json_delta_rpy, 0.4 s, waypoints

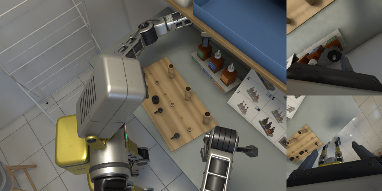R 379 -138 1209, 0 0 -100, 0 -100 0, 110. L 521 495 1001, 0 0 -100, 35 94 0, 37. Base. Camera 242 -325 2049, -6 48 -88, 98 -12 -13

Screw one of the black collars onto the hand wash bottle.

{"right": {"position": {"x": 0.0, "y": -0.1, "z": 0.3}}, "left": {"position": {"x": 0.3, "y": -0.4, "z": -3.3}, "rotation": {"roll": 0.0, "pitch": -0.1, "yaw": 0.0}, "grip": 0.21}}
